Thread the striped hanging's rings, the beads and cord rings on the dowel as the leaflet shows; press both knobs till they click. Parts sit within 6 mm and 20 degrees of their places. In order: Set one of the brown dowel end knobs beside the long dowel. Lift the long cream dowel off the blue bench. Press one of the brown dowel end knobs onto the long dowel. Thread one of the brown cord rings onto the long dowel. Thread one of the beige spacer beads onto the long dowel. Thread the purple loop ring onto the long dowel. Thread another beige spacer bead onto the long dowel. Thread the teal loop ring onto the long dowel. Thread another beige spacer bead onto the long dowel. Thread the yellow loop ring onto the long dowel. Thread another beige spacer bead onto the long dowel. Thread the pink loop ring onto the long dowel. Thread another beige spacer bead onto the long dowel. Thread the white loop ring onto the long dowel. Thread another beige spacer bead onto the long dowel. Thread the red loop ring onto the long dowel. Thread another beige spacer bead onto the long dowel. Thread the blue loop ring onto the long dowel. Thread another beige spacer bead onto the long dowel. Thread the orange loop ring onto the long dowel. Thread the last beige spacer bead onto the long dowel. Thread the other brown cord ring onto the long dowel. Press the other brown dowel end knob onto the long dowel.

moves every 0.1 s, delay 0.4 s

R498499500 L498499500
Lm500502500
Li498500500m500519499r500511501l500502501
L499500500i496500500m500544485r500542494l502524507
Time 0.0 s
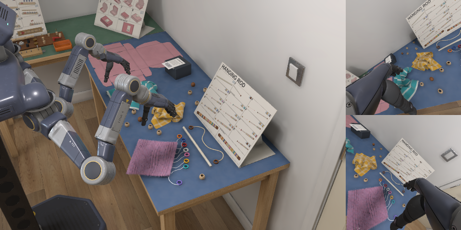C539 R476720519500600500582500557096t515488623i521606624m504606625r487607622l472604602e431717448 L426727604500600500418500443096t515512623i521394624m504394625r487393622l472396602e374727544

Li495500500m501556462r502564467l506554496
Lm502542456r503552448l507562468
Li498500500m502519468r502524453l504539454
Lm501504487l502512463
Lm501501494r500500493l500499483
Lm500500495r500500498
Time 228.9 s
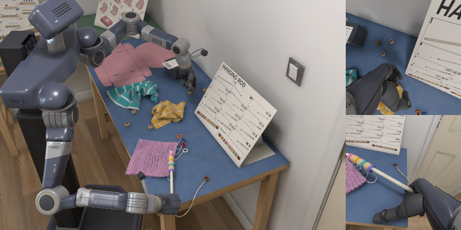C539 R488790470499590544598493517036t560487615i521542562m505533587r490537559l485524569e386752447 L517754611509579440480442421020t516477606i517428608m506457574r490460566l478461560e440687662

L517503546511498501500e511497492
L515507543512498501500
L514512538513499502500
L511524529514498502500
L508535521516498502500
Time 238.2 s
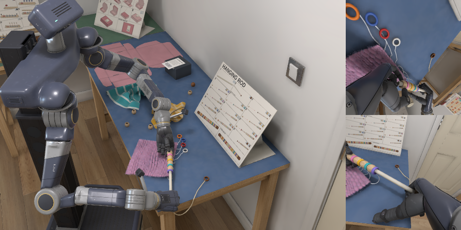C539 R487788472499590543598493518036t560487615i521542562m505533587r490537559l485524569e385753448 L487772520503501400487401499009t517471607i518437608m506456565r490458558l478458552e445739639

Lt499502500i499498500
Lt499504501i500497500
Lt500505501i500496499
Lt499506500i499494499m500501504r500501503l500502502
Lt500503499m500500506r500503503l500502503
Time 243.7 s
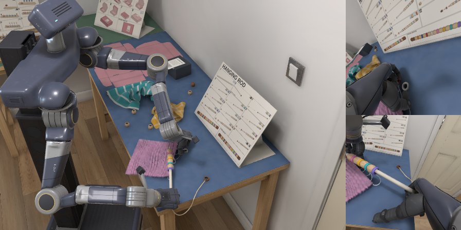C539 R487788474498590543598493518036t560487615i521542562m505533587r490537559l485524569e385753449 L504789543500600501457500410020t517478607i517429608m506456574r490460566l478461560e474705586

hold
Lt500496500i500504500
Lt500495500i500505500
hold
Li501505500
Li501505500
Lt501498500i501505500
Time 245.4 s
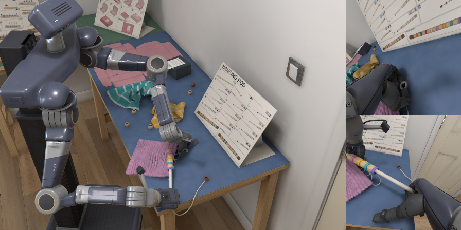C539 R487788474498590543598493518036t560487615i521542562m505533587r490537559l485524569e385753449 L504790543500600500457500410009t518471607i518437608m506456571r490460564l479461557e474706585

R499499497501501500500 L500492501m500500497r500499498l500499498e501493501
R499499494 L499485501498499500500e503488504
R499499495501500499500 L497481501495499500500
R499499498 L495482501492500500500m500499499r499499499l500499499
L494487500488500500500
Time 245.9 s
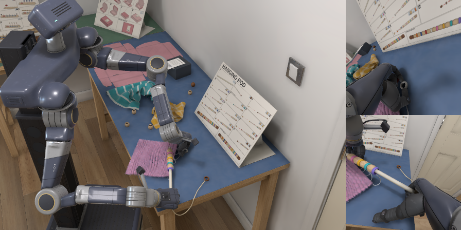C539 R487788474498590543598493518036t560487615i521542562m505533587r490537559l485524569e385753449 L504790543500600500457500410009t518471607i518437609m506456567r490460560l479460554e474705585

L492492499484499501500
L492493499482499501500
L492494499481499500500e499499536
L491495499481500500500
L491495499481500501500
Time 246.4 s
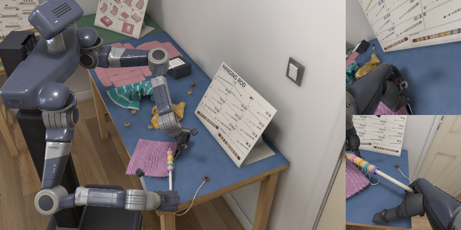C539 R487788472499590544598493517036t560487615i521542562m505533587r490537559l485524569e385753448 L502782542500599485458487410009t518470607i518437609m506455564r490458558l478459552e476700597

L491495499481499501500
L491496499482499501500
L491496498482500500500e489510533
L491496498481500500500e487511532
L490496499481499501500
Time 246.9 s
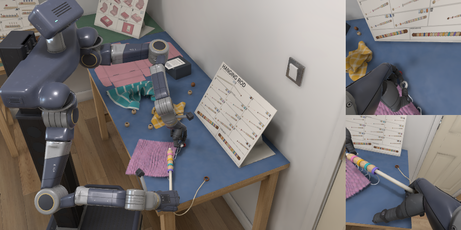C539 R487788472499590544598493517036t560487615i521542562m505533587r490537559l485524569e385753449 L498779539500588452459456420009t518470607i518437609m506455564r490458558l478459552e473702617

L491496499481499501500
L491496498482499500500
L491496498482499500500e479519525
L491497498481500500500e476520525
L492498498481500500500e475522521
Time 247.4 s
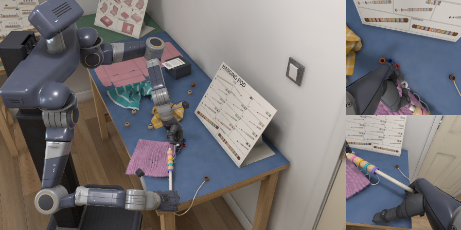C539 R487788472499590544598493517036t560487615i521542562m505533587r490537559l485524569e385753448 L493776537501566425460431439009t518470607i518437609m506455564r490458558l478459552e465710634

L493498498482499501500e475522518
L494499498482499501500e475521515
L495500499482500500500e477517513
L495500500484500500500e481512510
L496500500488499500500e488507506
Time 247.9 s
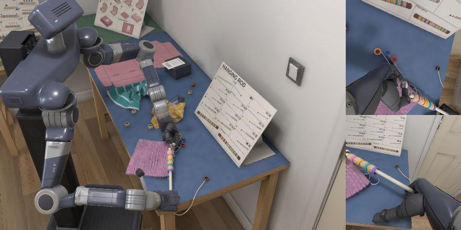C539 R487788472499590544598493517036t560487615i521542562m505533587r490537559l485524569e385753448 L489773534502536407460415466009t518470607i518437609m506455564r490458558l478459552e452722646

L498500500492499500500e494503503
L499500500496500500500
hold
hold
hold
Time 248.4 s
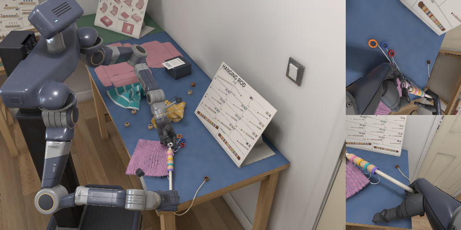C539 R487788472499590544598493517036t560487615i521542562m505533587r490537559l485524569e385753448 L487772533503509400461408491009t518470607i518437609m506455564r490458558l478459552e443728651

hold
hold
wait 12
L499498497500501500500
L498496494499502500500
L499497492
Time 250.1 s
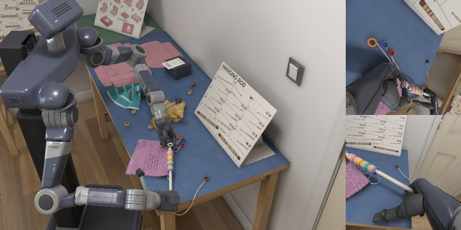C539 R487788472499590544598493517036t560487615i521542562m505533587r490537559l485524569e385753448 L487772533503507400461408492009t518470607i518437609m506455564r490458558l478459552e443727651

L500499491
L499500490
L499501490
L499501489
L499500488
L499500488
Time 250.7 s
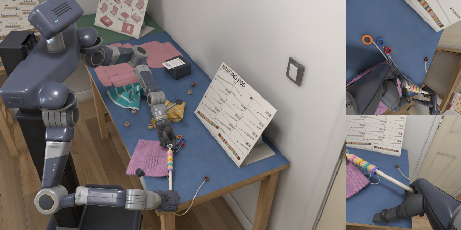C539 R487788472499590544598493517036t560487615i521542562m505533587r490537559l485524569e385753448 L487771529501506400461408494009t518470607i518437609m506455564r490458558l478459552e445729648

L499500489
L499500493
hold
hold
hold
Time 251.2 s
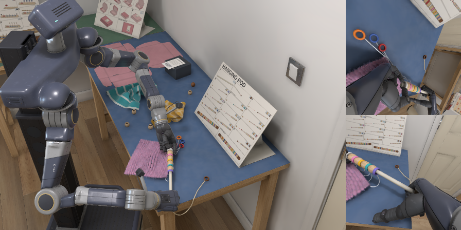C539 R487788472499590544598493517036t560487615i521542562m505533587r490537559l485524569e385753448 L487772523501506400461408494009t518470607i518437609m506455564r490458558l478459552e447733642

hold
hold
hold
hold
hold
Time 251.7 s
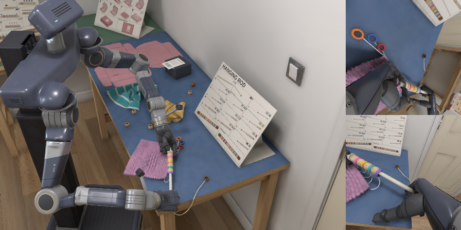C539 R487788472499590544598493517036t560487615i521542562m505533587r490537559l485524569e385753448 L487772521501506400461408494009t518470607i518437609m506455564r490458558l478459552e447734642

hold
hold
hold
Li501505497m500501501l500500501
Lt500501500i500500498m500501504r500500502l501502502
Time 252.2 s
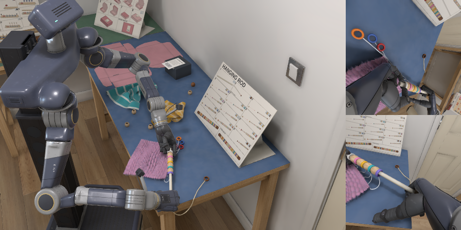C539 R487788472499590544598493517036t560487615i521542562m505533587r490537559l485524569e385753448 L487772521501506400461408494009t518470607i518437609m506455564r490458558l478459552e447734642

Lt499505501i499494499m500500506r500501504l500501503
Lt499507500i499492499m500500506r501503505l501502506
Li499492500m500500506
Li499496500r500501503
Ll500500502
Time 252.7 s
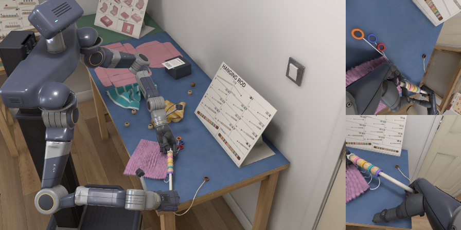C539 R487788472499590544598493517036t560487615i521542562m505533587r490537559l485524569e385753448 L487772521501506400461408494010t518471607i518437608m506456567r490458559l479460553e447734642

hold
Li500501500r500499501
L499499501r500499501
L499499507r500499501e501493505
L499498517e498487513
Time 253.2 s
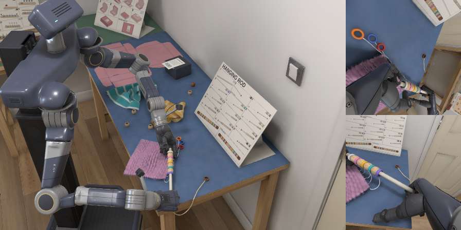C539 R487788472499590544598493517036t560487615i521542562m505533587r490537559l485524569e385753448 L487772521501506400461408494020t517477606i517428608m506456574r490461565l479461560e447734642

L496493524502500500500e494484518
L492485524504499501500e493483519
R499499501 L487476521508499501500
L482466518511499501500
L479460517513498502500e507470510
L478459518514498502500e512462508
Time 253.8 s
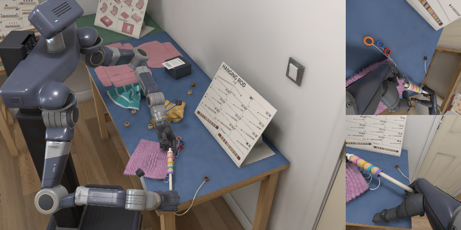C539 R487788472499590544598493517036t560487615i521542562m505533587r490537559l485524569e385753448 L486769530502509400462408491020t517477606i517429608m506456574r490460566l479461560e445728649

L483465522514498502500e510460507
L490476529514498502500e502462510
L498487537513498502500e490468516
L505496544512499502500e480476519
L509500547511499502500e475480520
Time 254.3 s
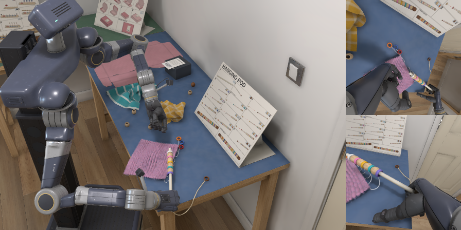C539 R487788472499590544598493517036t560487615i521542562m505533587r490537559l485524569e385753448 L476750541505533406466412468020t517477606i517429608m506456574r490460566l479461560e447711655

L510502548511498502500e476480516
L510503548512498502500e477481515
L511503548512499501500e478484511
L511502548512499501500e480485509
L510503548511498502500e480485509
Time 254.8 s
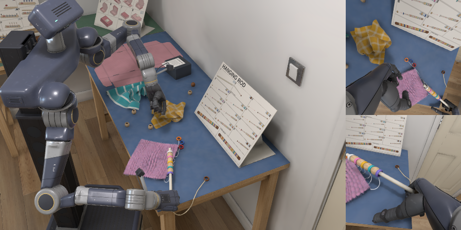C539 R487788472499590544598493517036t560487615i521542562m505533587r490537559l485524569e385753448 L478749565506554416471420447020t517477606i517429608m506456574r490460566l479461560e437697664

L510503548511498502500
L510504548512498502500
L510503548512498501500
L510503547512498501500e491487501
L510503547512498502500e495485499
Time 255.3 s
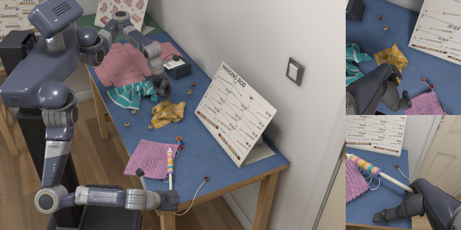C539 R487788472499590544598493517036t560487615i521542562m505533587r490537559l485524569e385753449 L484751592506570429475432431020t517477606i517429608m506456574r490460566l479461560e425689669

L510503547512498502500e495489500
L510503547512498501500e497491499
L510503548512498501500e498491499
L511503547512498501500e500493499
L511505546512498501500e504495498
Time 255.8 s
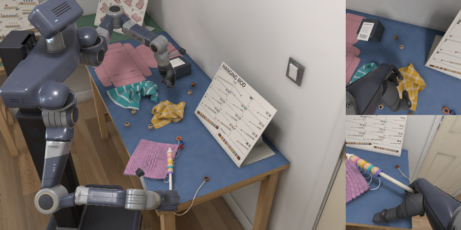C539 R487788472499590544598493517036t560487615i521542562m505533587r490537559l485524569e385753448 L490754619505584447480449417020t517477606i517429608m506456574r490460566l479461560e420683670

L512509540513498502500e512498496
L515516532513498502500e520502494
L519525521514498501500
L523534511514497501500
L525538504514497501500
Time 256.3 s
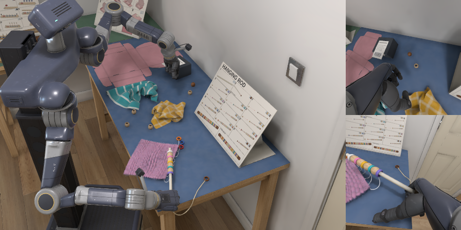C539 R487788473499590544598493517036t560487615i521542562m505533587r490537559l485524569e385753448 L495757645504594467485468407020t517477606i517429608m506456574r490460566l479461560e421679669

L524538501514498501500e545524477
L520532500512498501500e538520477
L514523500508499501500
L507513500505499500500
L502505500
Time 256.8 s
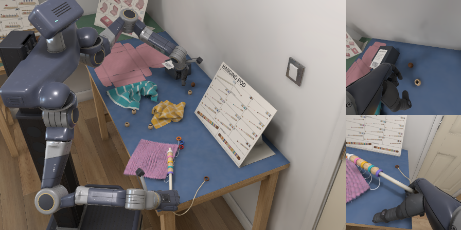C539 R487788473499590544598493517036t560487615i521542562m505533587r490537559l485524569e385753448 L508775653501600492489492401020t517477606i517429608m506456574r490460566l479461560e440689662

L499501499
hold
hold
hold
L499507499
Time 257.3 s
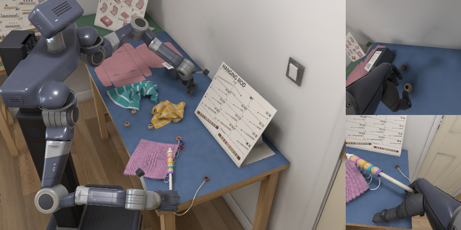C539 R487788472499590544598493517036t560487615i521542562m505533587r490537559l485524569e385753449 L512782654500600500491500400020t517477606i517429608m506456574r490460566l479461560e448694657

L500515498
L500516499500501500500
L499512499
L499507499
L499504500
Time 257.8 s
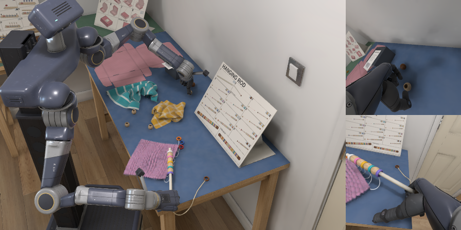C539 R487788472499590544598493517036t560487615i521542562m505533587r490537559l485524569e385753449 L512786653500600500491500400020t517477606i517429608m506456574r490460566l479461560e448696657

hold
L499500500
hold
hold
Lt501495500i501505500
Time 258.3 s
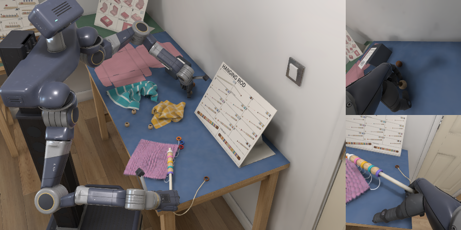C539 R487788472499590544598493517036t560487615i521542562m505533587r490537559l485524569e385753449 L512790653500600500490500400020t517477606i517429608m506456574r490460566l479461560e449699656

hold
Li500505500
Lt500498500i500505500
Li501505500
Lt500498500i501505500
Lt500500499i500501499
Lt500498498i500502498m500500498r500500498l500500498
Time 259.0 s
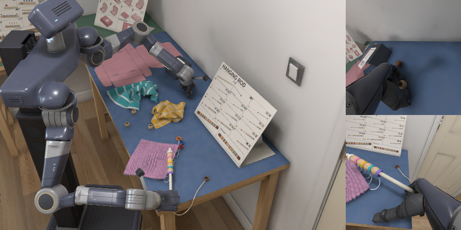C539 R487788472499590544598493517036t560487615i521542562m505533587r490537559l485524569e385753449 L512790653500600500490500400013t518473607i517434608m506456574r490460566l479461560e449699656

Lm500500497r500500497l501500497
Lt500496499i500504499m500500497
Lm500500497r500500497l501499497
Lm500500497r500500497
Lm500500497l500500498
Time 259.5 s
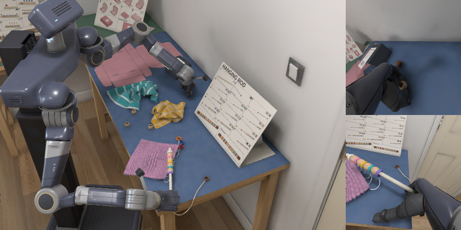C539 R487788472499590544598493517036t560487615i521542562m505533587r490537559l485524569e385753449 L512790653500600500490500400011t517472606i518437607m506456573r490460565l478461559e449699656

L499495500m500500497r500500497l500500498
L499486500e500491501
L500478499499500499500i501505498m500500497r500499498l500499498e499484502
L501473496497501499500
L502470492493502499500
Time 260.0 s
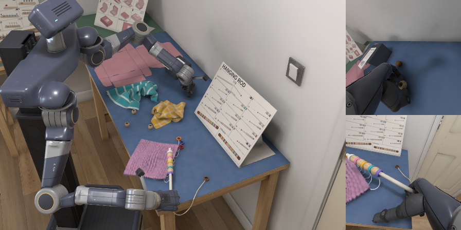C539 R487788472499590544598493517036t560487615i521542562m505533587r490537559l485524569e385753449 L512790653500600500490500400009t517471606i518437608m506456568r490460561l479460555e449698656

L504471488488504499500r499499499l500499499
L507472485485505498500
L507473484485505498500e489491507
L506477485487504498500e492494505
L505484489490503498500e493496504
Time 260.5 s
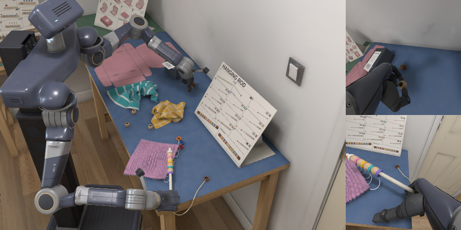C539 R487788472499590544598493517036t560487615i521542562m505533587r490537559l485524569e385753449 L513777650501600493488493401009t517471607i518437608m506456565r490459558l479459553e444690660

L502491494494502499500e497500502
Le500500500
hold
L499499500
hold
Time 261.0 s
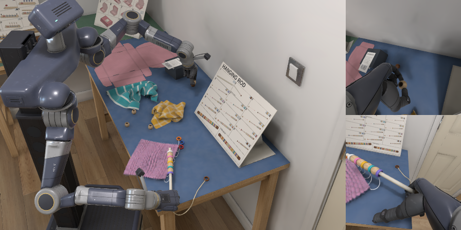C539 R487788472499590544598493517036t560487615i521542562m505533587r490537559l485524569e385753448 L517765642504595470480471406009t517471607i518437608m506456565r490458557l478459552e440687662

hold
R500499500 B499499501
R502499500 B497499501
R503499500 B495498502
R503499500500501500500 B494497502
